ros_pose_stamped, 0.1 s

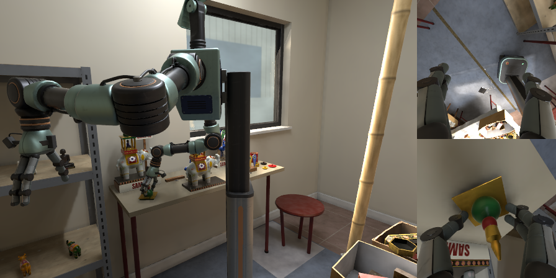R 387 -243 40, 28 10 -96, 23 96 17, 65, tips 0 -42 145, 12 41 147, -12 41 147. L 406 449 339, 1 -1 -100, 0 -100 1, 126, tips 0 75 145, 12 -74 147, -12 -74 147. Base. Camera -54 976 550, 7 -98 -17, -100 -7 -2
right_pose: {position: {x: 0.3870, y: -0.2435, z: 0.0401}, orientation: {x: 0.128, y: 0.980, z: 0.067, w: 0.134}}
right_gripper: {position: 0.0652}
right_thumb: {thumb_x: 0.0000, thumb_y: -0.0415, thumb_z: 0.1455}
right_index: {index_x: 0.0115, index_y: 0.0409, index_z: 0.1466}
right_middle: {middle_x: -0.0115, middle_y: 0.0407, middle_z: 0.1466}
left_pose: {position: {x: 0.4056, y: 0.4491, z: 0.3385}, orientation: {x: 1.000, y: 0.001, z: 0.004, w: 0.003}}
left_gripper: {position: 0.1261}
left_thumb: {thumb_x: 0.0000, thumb_y: 0.0751, thumb_z: 0.1455}
left_index: {index_x: 0.0115, index_y: -0.0741, index_z: 0.1465}
left_middle: {middle_x: -0.0115, middle_y: -0.0741, middle_z: 0.1465}
base: {forward: 0.0000, left: 0.0000, turn_left: 0.000}

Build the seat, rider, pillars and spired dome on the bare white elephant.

right_pose: {position: {x: 0.3864, y: -0.2441, z: 0.0356}, orientation: {x: -0.084, y: 0.983, z: 0.041, w: 0.161}}
right_gripper: {position: 0.0656}
right_thumb: {thumb_x: 0.0000, thumb_y: -0.0418, thumb_z: 0.1455}
right_index: {index_x: 0.0115, index_y: 0.0411, index_z: 0.1468}
right_middle: {middle_x: -0.0115, middle_y: 0.0411, middle_z: 0.1467}
left_pose: {position: {x: 0.4057, y: 0.4492, z: 0.3385}, orientation: {x: 1.000, y: 0.001, z: 0.004, w: 0.003}}
base: {forward: 0.0000, left: 0.0001, turn_left: 0.000}
